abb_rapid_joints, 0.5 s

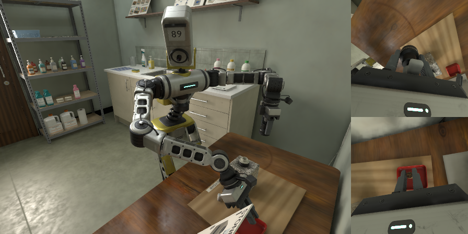R joints 73 31 -87 71 -123 45 34, 655 -147 84, 60 19 -78, 30 -95 0, 15. L joints 94 43 -86 99 -86 96 109, 455 185 216, -1 0 -100, 80 -61 -1, 48. Torso joints 365. Base. Camera 871 -566 626, -77 48 -41, 54 84 -2
T_ROB_R: MoveAbsJ [72.6,30.9,-86.7,71.3,-123.2,45.1,34.0], vmax, fine, tool0;
T_ROB_R: g_MoveTo 15.4;
T_ROB_L: MoveAbsJ [93.5,43.2,-86.1,99.0,-86.2,96.1,108.8], vmax, fine, tool0;
T_ROB_L: g_MoveTo 48.0;
Set_torso [364.9];
Set_base [0.0,0.0,0.0];

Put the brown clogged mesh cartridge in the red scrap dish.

T_ROB_R: MoveAbsJ [70.6,30.0,-87.0,69.5,-124.8,43.0,34.4], vmax, fine, tool0;
T_ROB_R: g_MoveTo 9.8;
T_ROB_L: g_MoveTo 38.1;
Set_base [-0.1,0.1,0.0];
